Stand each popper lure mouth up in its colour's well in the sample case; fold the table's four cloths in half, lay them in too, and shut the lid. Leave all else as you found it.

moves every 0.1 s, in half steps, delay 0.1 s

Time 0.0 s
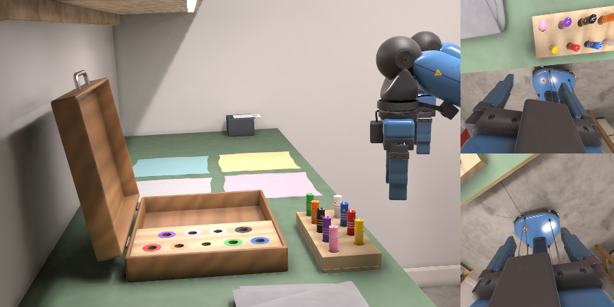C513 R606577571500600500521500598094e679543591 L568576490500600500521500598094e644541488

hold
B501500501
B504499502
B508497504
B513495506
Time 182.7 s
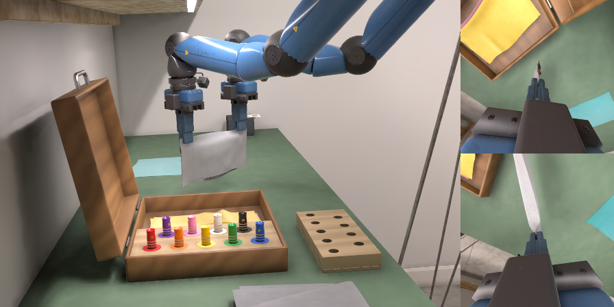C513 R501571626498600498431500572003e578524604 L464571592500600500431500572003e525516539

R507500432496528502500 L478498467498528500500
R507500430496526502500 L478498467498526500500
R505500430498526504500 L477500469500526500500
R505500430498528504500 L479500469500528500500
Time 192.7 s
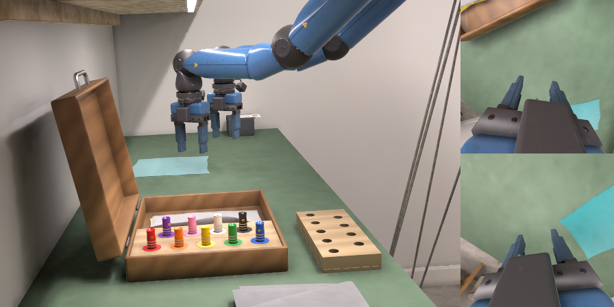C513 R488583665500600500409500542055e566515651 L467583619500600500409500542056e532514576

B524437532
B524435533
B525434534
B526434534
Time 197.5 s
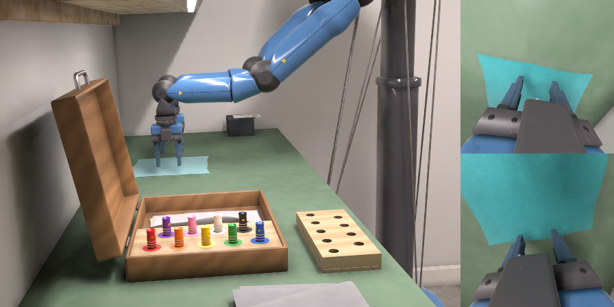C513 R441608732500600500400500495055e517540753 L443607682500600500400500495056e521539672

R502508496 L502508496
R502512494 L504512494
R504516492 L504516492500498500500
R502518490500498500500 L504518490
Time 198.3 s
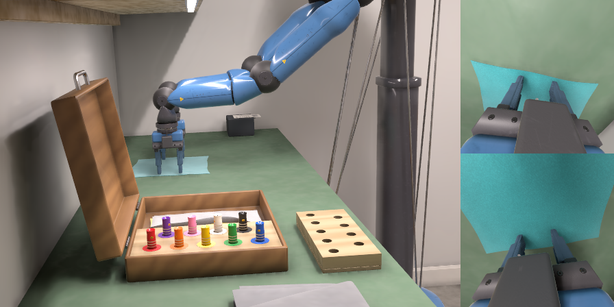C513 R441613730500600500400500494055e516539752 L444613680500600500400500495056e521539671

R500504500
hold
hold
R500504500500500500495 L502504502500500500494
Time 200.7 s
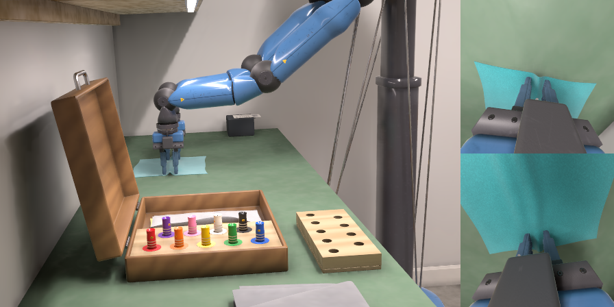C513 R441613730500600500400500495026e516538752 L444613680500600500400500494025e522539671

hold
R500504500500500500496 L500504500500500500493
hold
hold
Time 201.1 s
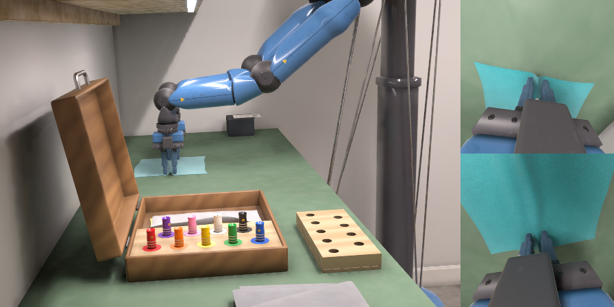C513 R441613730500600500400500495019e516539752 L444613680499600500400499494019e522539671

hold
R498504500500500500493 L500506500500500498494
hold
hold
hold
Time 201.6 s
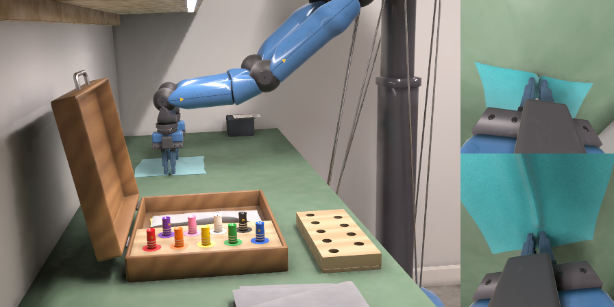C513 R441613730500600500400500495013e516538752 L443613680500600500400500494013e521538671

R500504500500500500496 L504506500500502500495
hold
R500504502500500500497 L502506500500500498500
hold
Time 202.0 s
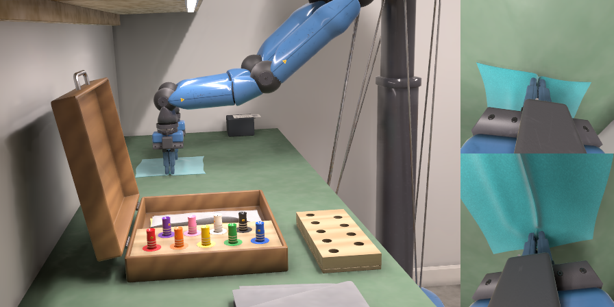C513 R441613730500600500400500495003e516538752 L443613680499600500400499495006e521539671

L502504500500500498495
hold
hold
hold
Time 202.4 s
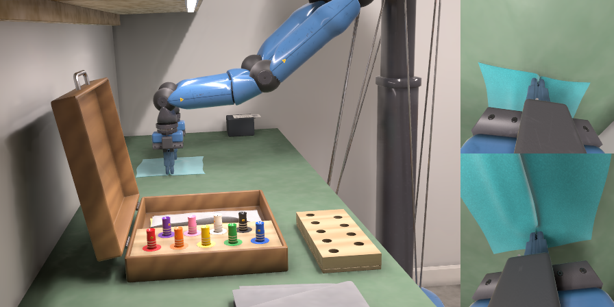C513 R441613730500600500400500495003e516538752 L443613680500600500400500495002e521539671

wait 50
R500500502 L502500500
R500494502 L502494500
R500482502 L502482500
R500470500 L500472498
R502464500 L502466498
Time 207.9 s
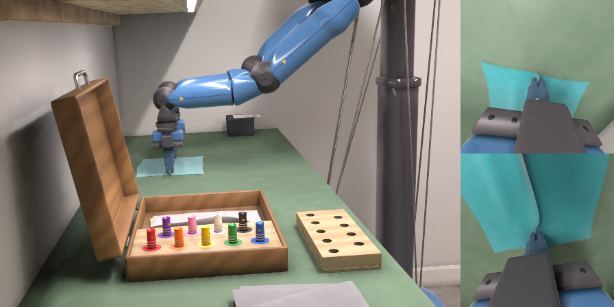C513 R441611730500600500400500495003e517539752 L444611680500600500400500495002e522540671

R502464500 L502462500
R500464500 L500462500
R500462500 L500462500
R500464500 L500464500
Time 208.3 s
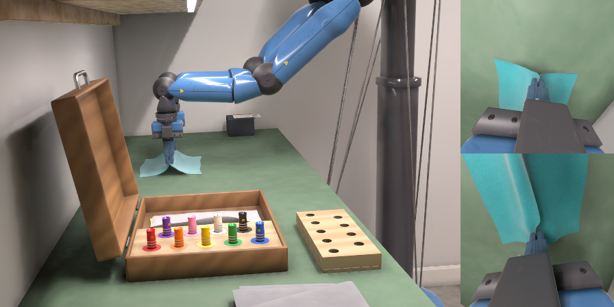C513 R441604730500600500400500495003e518540752 L444604680500600500400500495002e523541671

R500468500 L500468500
R500478500 L500476500
R500486500 L500486500
hold
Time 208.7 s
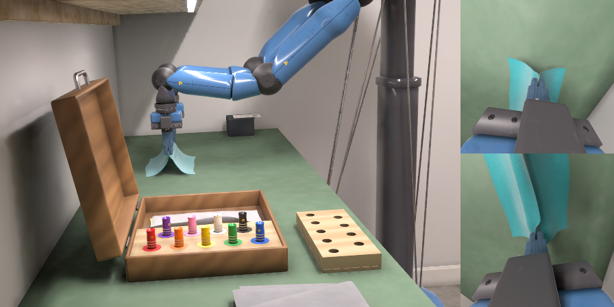C513 R441597730500600500400500495003e518540752 L444597680500600500400500495002e523540671

L500498500
hold
hold
R502498502
R502490502e502494502 L502490500e502492500
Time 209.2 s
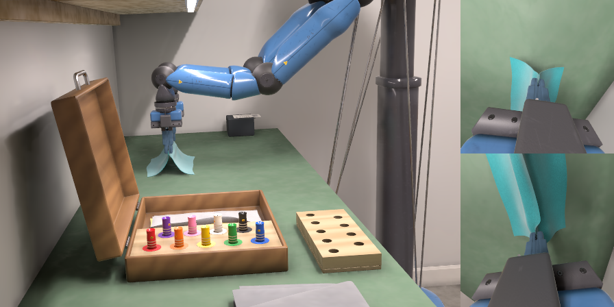C513 R441596730500600500400500495003e518540752 L444596680500600500400500495002e523540671

R500476500e502478500 L500476500e502478500
R500462500e500464500 L500462500e500466500
R502450500e500460500 L502452500e500460500
R502450500e500460500 L502450500e500460500
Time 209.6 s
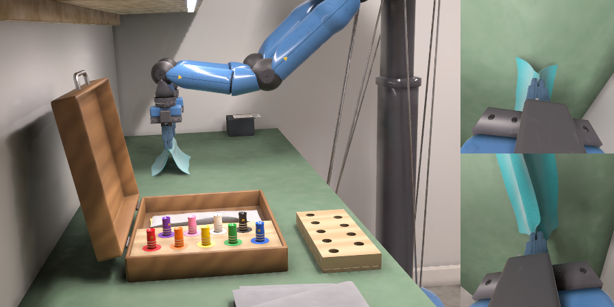C513 R441590730500600500400500495003e518534752 L444590680500600500400500495002e523534671

R500458500e500460500 L502458500e500460500
R500462500e500460500 L500460498e500460500
R500462500e502460500 L500462498e500460500
R500460500e502462500 L500460500e500460500
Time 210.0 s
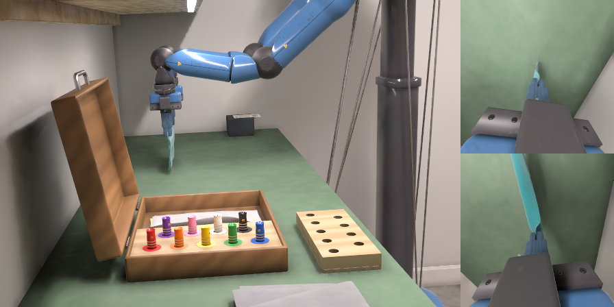C513 R441580730500600500400500495003e518525752 L444580680500600500400500495002e523525671

R502460500e500462500 L500460500e500462500
R502462500e500462500 L500462500e500462500
R502472500e502462500 L502472500e502462500
Re502474500 L502486500e502474500
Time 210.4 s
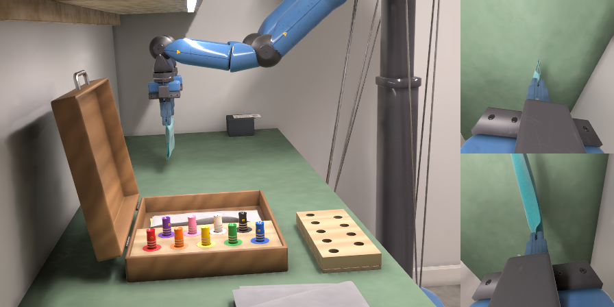C513 R441572730500600500400500495003e518516752 L444572680500600500400500495002e523517671

R500498502
hold
R498498500
hold
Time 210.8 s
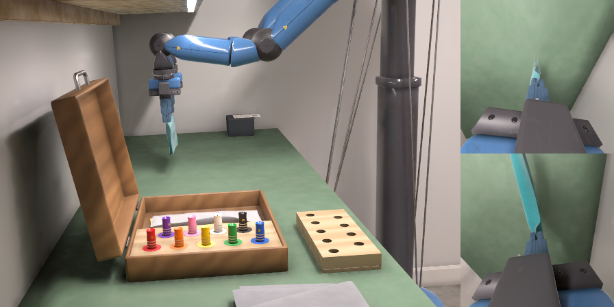C513 R441572730500600500400500495003e518515752 L444572680500600500400500495002e523516671

hold
hold
B499502499
B498505498
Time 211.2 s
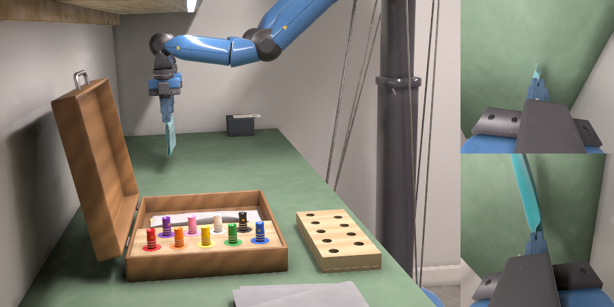C513 R441572730500600500400500495003e518515752 L444571680500600500400500495002e523516670

B497509496
B496513494
B495517492
B494521490
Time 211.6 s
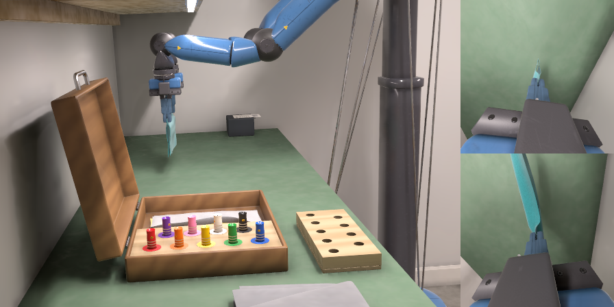C513 R443572728500600500400500496003e520515748 L445571678500600500400500496002e524516667

B492524488
B491528486
B490531485
B490534483
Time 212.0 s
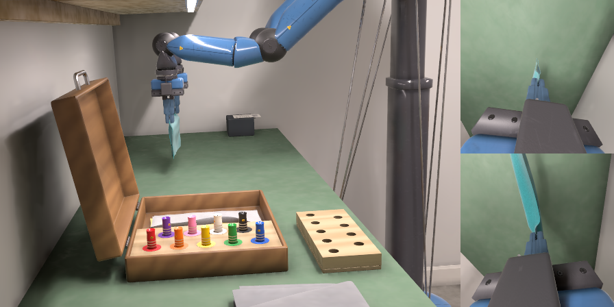C513 R448572723500600500400500500003e526515740 L448571673500600500400500500002e527516658

B489537482
L500500498 B488541480
B487543479
B486545478
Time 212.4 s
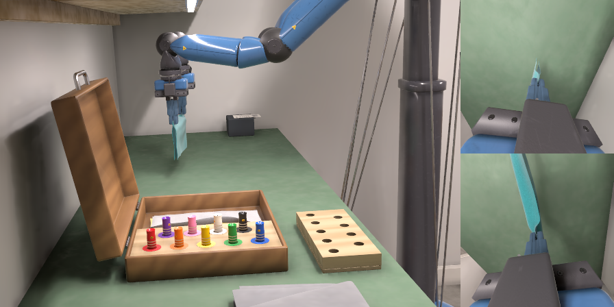C513 R454572716500600500400500506003e534515727 L451572666500600500400500506002e529515646

B485548477
B485550476
B485552475
B484553474
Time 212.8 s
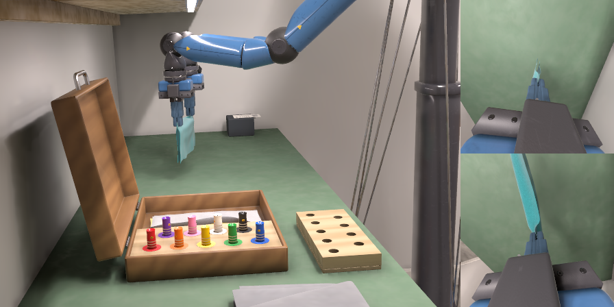C513 R462571705500600500401500513003e543515711 L456571656500600500401500513002e532515630

B483555473
B483556473
B483556473
B483557473
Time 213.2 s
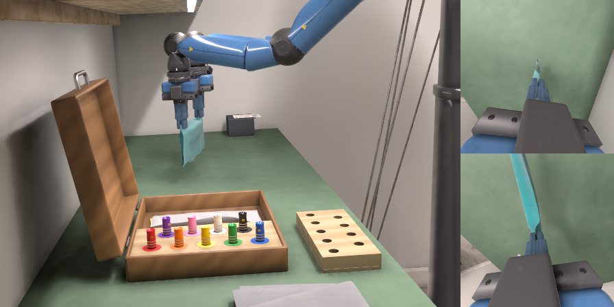C513 R470572693500600500402500521003e551515692 L460571644500600500402500521002e534515612

B483557472
B483557472
B483557472
B484557473
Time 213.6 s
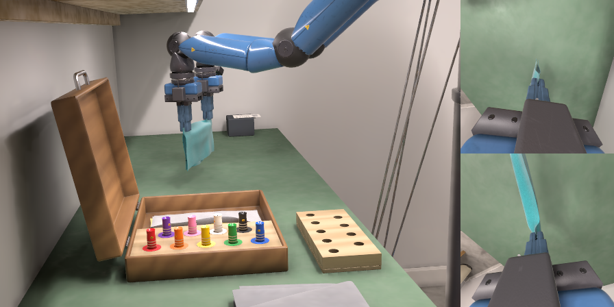C513 R477571680500600500404500529003e558515672 L463571632500600500404500529002e534515594

B484555473
B484554474
B484553474
B484551475
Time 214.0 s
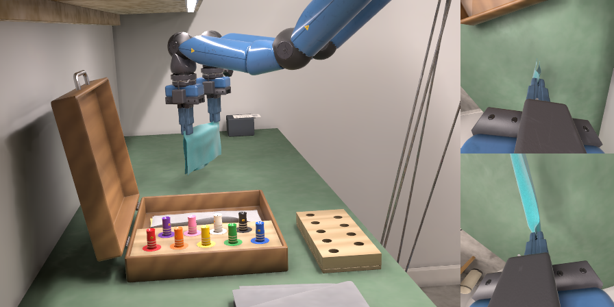C513 R483571666500600500407500537003e562515652 L464571620500600500407500537002e532515576

B485549476
B486547477
B486545478
B487542480
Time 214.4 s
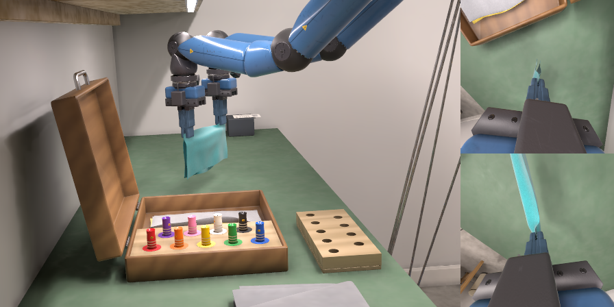C513 R487571654500600500410500544003e565515635 L466571610500600500410500544002e530515561

B488539481
B489536482
B489534484
B491530486
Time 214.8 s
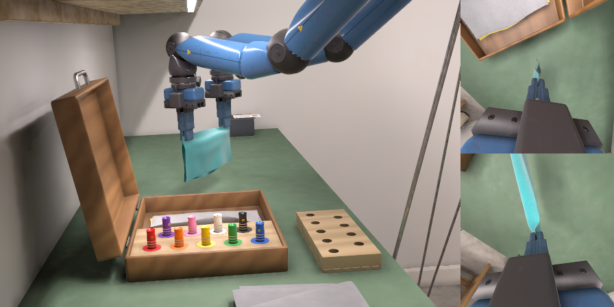C513 R490571645500600500413500549003e567515621 L466571601500600500413500549002e527515549

B492526487
B493523489
B494520490
B495516492
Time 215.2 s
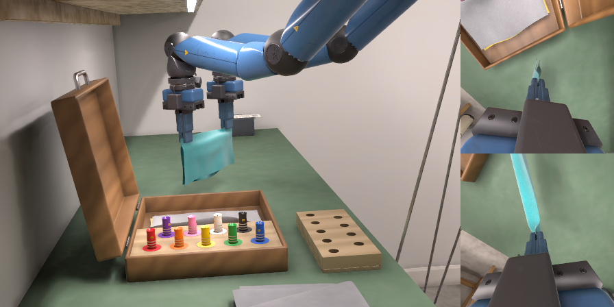C513 R491571638500600500415500552003e567515612 L465571595500600500415500552002e525515542

B496511494
B497507496
B499504498
hold
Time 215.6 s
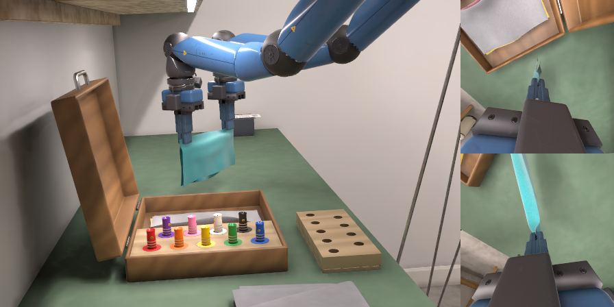C513 R492571635500600500416500554003e567515609 L465571593500600500416500554002e524515539

hold
hold
hold
hold
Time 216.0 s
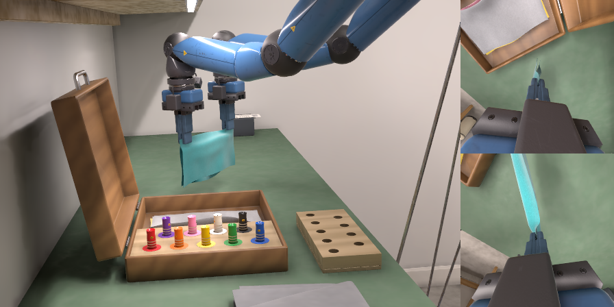C513 R492572636500600500416500554003e567515609 L465572593500600500416500554002e524515540

hold
R502498492500504500500 L498498496500504500500
R507500482500508502500 L492500490500510500500
R512500467498516502500 L487500481500516500500
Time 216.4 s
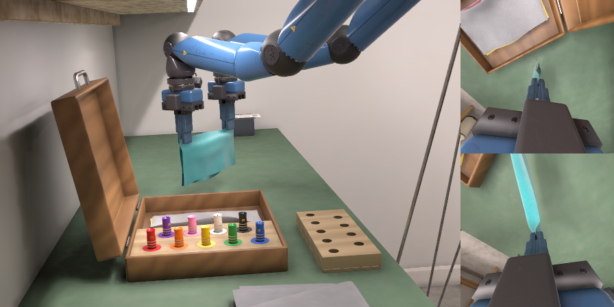C513 R492571634500600500417500555003e568517608 L465571593500600500417500555002e524516539

R514500451498524502500 L483498475500524502500
R517498441498528502500 L479498471500528502500
R519498435498530502500 L479500469500530500500
R517498435496530502500 L479500471500530500500
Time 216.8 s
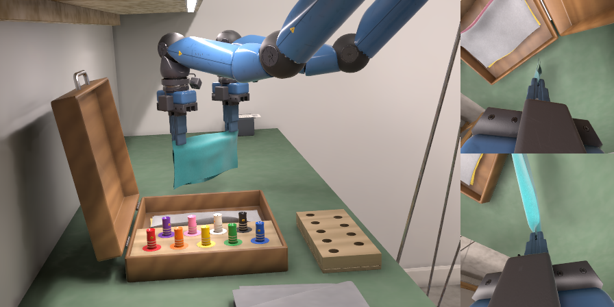C513 R495571623498600499428499570003e574523602 L461571587500600500428500570002e522516536

R515500433496530502500 L479498473500530500500
R513500433498530502500 L481498475500530500500
R511500432498530504500 L483498473500530500500
R511500430498530504500 L485500475498530500500
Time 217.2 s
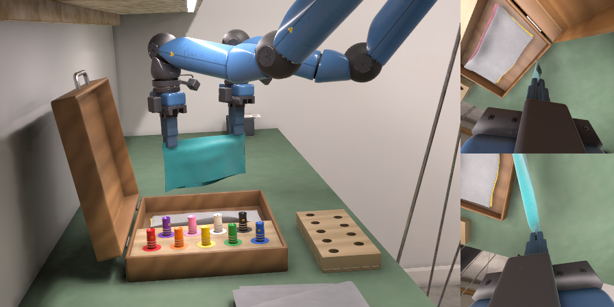C513 R498571608495600498446499584003e579528595 L456571582500600500446500584002e520516534

R511500430498530504500 L485500475498530500500
R509498430498530504500 L487498477500530500500
R507500428498530502500 L489498477500530500500
R505500428498530502500 L489498477500530500500
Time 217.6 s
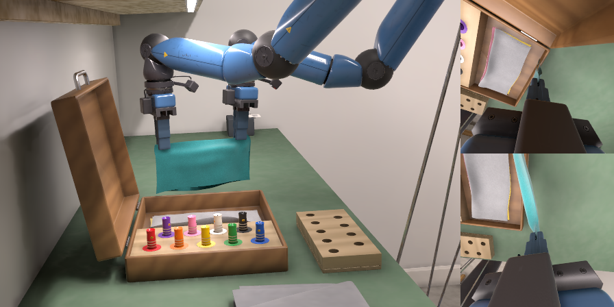C513 R500571593491600498467499594003e583531589 L453571576500600500467500594002e519516531

R503500430498530504500 L491500480500530500500
R503504438498526504500 L493504484500528500500
R502510450498522504500 L497510488500522500500
R501518470500514502500 L498520494500514500500
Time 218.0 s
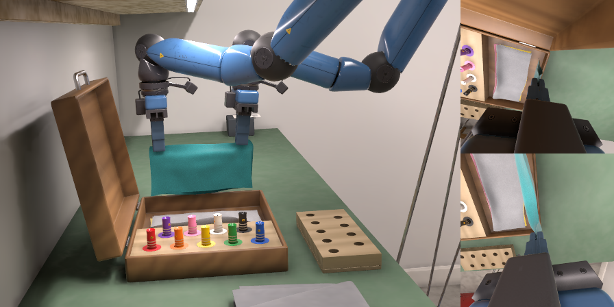C513 R500572578489599499488500599003e585532584 L451572572500600500488500599002e518517530

R501528486500506500500 L498528498
R500530494 L500528496500502502500
R500528492 L500526494
R503524486 L501524486
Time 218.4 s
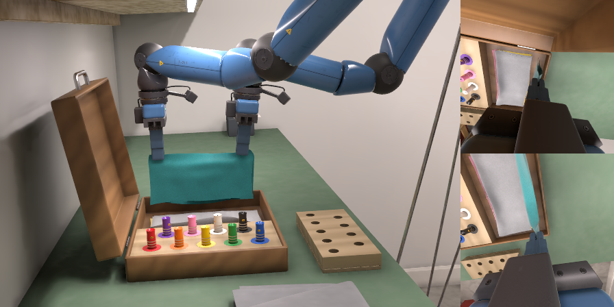C513 R500578575488599500493500600003e586532583 L451578571500600500493500600002e519518529

R503520480 L501520480
R503518476 L503518476
R503518474 L503520474
R503522472 L503522472
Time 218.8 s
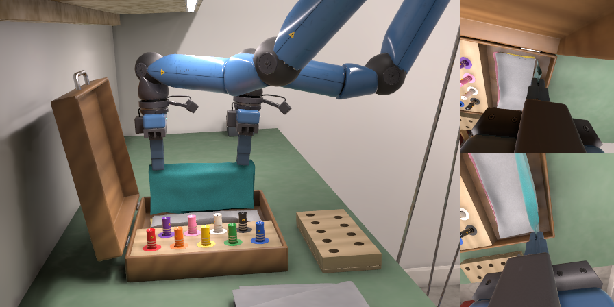C513 R501582570488599500492500600003e586533581 L451583567500600500492500600002e520520526

R501524470 L503524470
R503526470 L504526468
R504526468 L504528468
R504528468 L504528468
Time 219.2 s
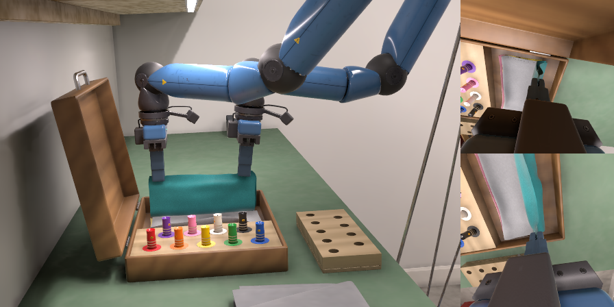C513 R501588564488599500492500600003e587532579 L452588560500600500493500600002e522523522

R504528466 L502528468
R504530466 L504530466
R504530468 L504530466
R504528468 L504528468
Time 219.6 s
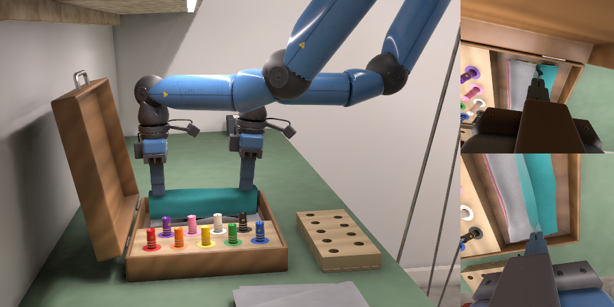C513 R502595557488599500492499600003e586532576 L452595553500600500492500600002e524526518

R504526468 L503528470
R503526470 L503526472
R503524474 L503522474
R503520478 L503520478
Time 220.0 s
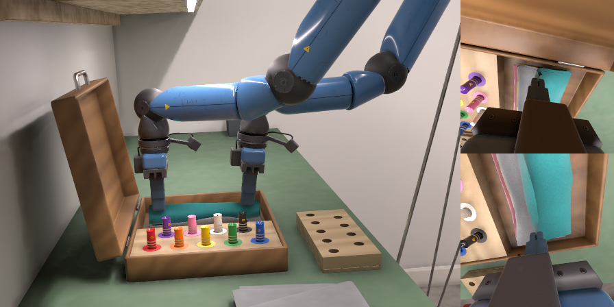C513 R502601550488599500493499600003e584530573 L452601546500600500492500600002e525527515

R503516484 L503518482
R501510488 L501512488
R500506492 L500506492
hold
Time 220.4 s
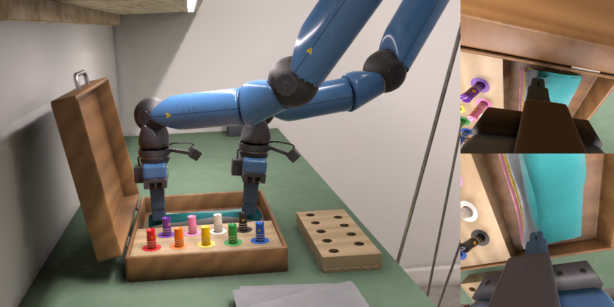C513 R502604546488599500492500600003e584530572 L453604543500600500492500600002e525528514

hold
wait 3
L500498502
hold
hold
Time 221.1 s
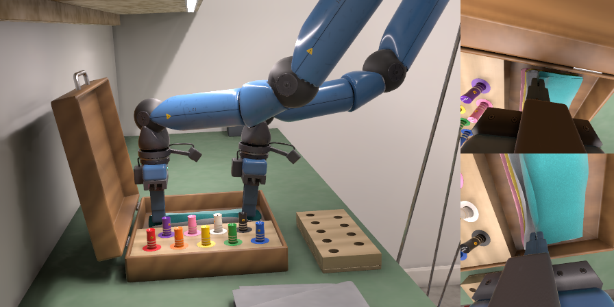C513 R502605546488599499492500600003e584530572 L453604543500600500492500600002e525528514

hold
R500500500500502500517 L500500500500500500518
hold
hold
hold
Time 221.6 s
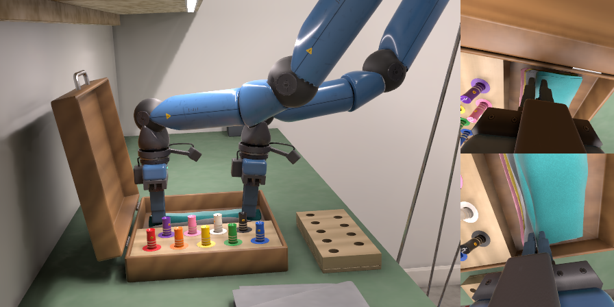C513 R502605546488599500493500600020e584530571 L453605543500600500492500600020e525528514

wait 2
R500498498 L500498498
R500496496500500502500
R500496492 L502496494
R502494490500500504500 L503492488
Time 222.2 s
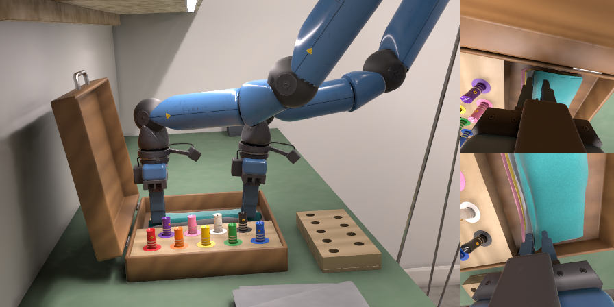C513 R502604545487599500493500600020e584530571 L453604542500600500492500600020e526528514

R501488488 L501488486
R501482488500500504500 L501482488
R500476490 L502476490
R502468494 L502468494
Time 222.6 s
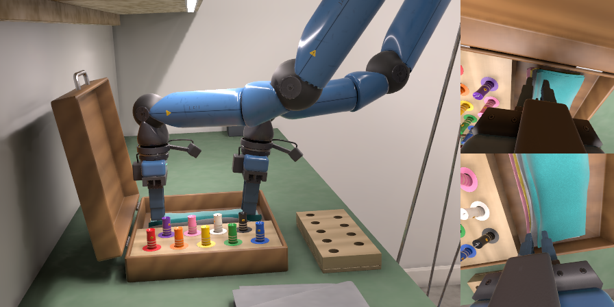C513 R502600543485599499493500600020e586531571 L453600539500600500492500600020e527530512

R504460498500500502504 L500462498500500498503
R508456502500500504500 L498456502
R512454507500500504509 L498452506500500500508
R514454511498500504500 L500452510
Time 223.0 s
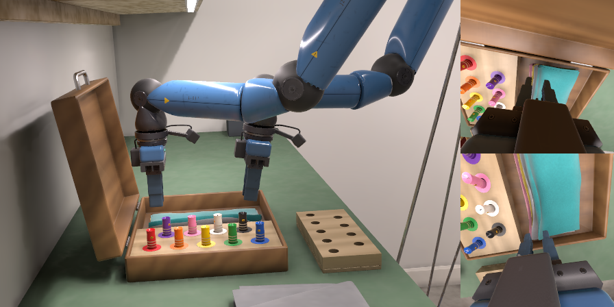C513 R504591543482598499493500600029e589533572 L453591540500600500492500600028e528530512

R512460511498500506500 L500460508
R508474506 L500472506
R504486502 L500486504
hold
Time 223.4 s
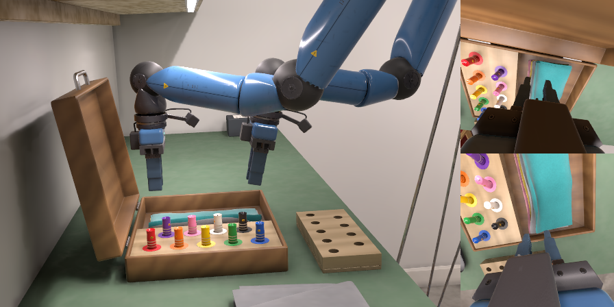C513 R506585545479598498493500600029e592535573 L453585541500600500492500600028e527529513

hold
hold
hold
R506498508500498500500 L504496496502498500503
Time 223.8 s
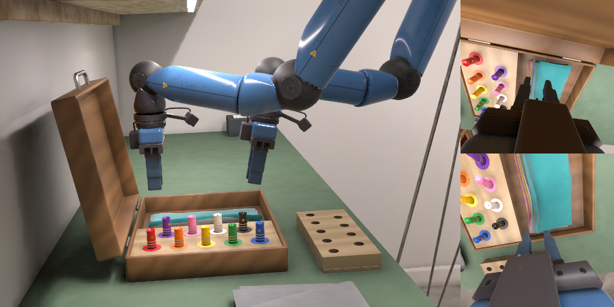C513 R506585545480598498493500600029e592535573 L452585541500600500492500600028e527529513

R509496518500496500500 L508494490506494498505
R516494535500492500500 L515492483512486497500
R522490549502488500500 L521488475518480495509
R527488559500488500500 L526486469522478493500
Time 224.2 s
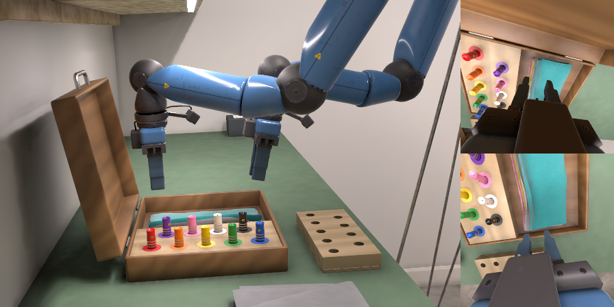C513 R509583552480598498487500599029e597537577 L455583538502600509483491598037e530532509

R531488566500488500500 L526484467522476493503
R533488568500486500500 L524484467522476493500
R531488568500484500500 L522486465524476493503
R529490567500484500500 L516486461524476493500
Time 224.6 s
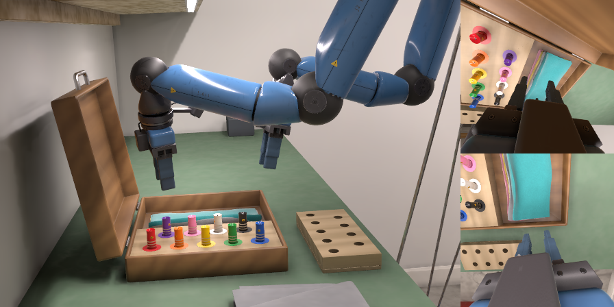C513 R516580567480598495477501597029e605540583 L460580530504596527465476590043e536536501

R527492569500484502500 L510486454524478491503
R523492569500478504500 L508488450525478489500
R519494569498474504500 L506488450525478489503
R519494569498474504500 L504486450524478491500
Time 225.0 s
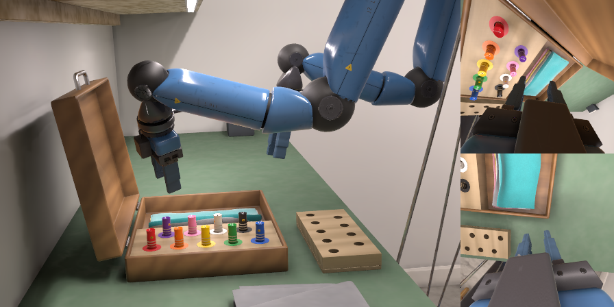C513 R522579582479597490461501592029e611542587 L462577520504589546448463577049e539537495

R519494569498474504500 L504486450524478491503
R519496569498474504500 L504486450525480489500
R519494571498474504500 L505486448525480489503
R519494571498474504500 L503486448524478491500
